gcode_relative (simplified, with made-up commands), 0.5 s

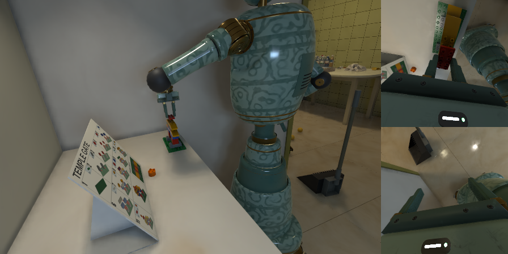R 27 -335 732, -34 -30 -89, -62 78 -3, 110. L 390 299 932, -16 9 -98, -48 -88 0, 31. Base. Camera -381 920 1240, 66 -65 -37, -72 -69 -8

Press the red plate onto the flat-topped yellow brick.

T2 G91 G1 X0.6 Y0.1 Z-5.9 A0.1 B-0.1 C-0.3 S0.0
